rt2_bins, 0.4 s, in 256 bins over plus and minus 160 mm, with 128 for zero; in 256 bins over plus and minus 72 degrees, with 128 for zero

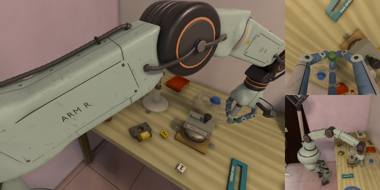R 360 -564 123, 1 -1 -100, 22 98 -1, 23, tips 0 -19 146, 16 9 147, -17 10 146. Camera -80 -249 529, 78 6 -63, 13 -99 7

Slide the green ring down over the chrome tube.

0 155 176 170 128 128 128 241 128 128 128 128 128 128 128 128 128
